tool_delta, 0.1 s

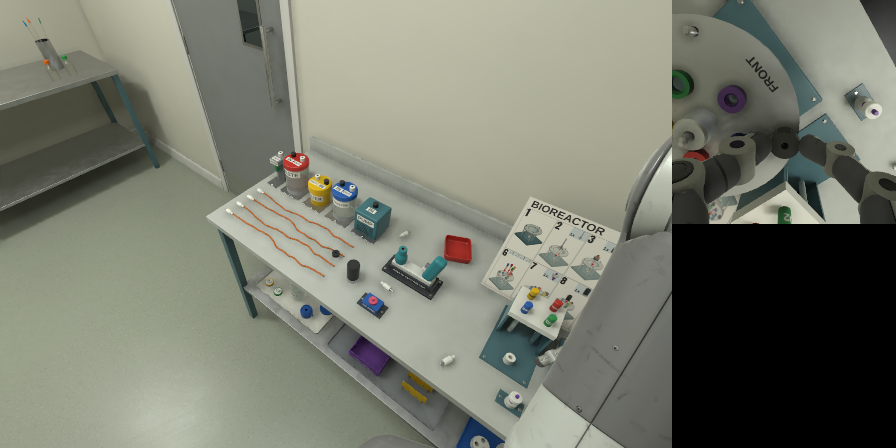R 554 704 268, 0 100 0, -98 0 -17, 22, tips 0 -23 175, 30 109 170, 0 22 177, -30 125 157. Base. Camera 877, 0 72 70, 100 0 0

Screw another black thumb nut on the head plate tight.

R500501499500500499485t500502500i500502498m500496500r500500500 B500500500
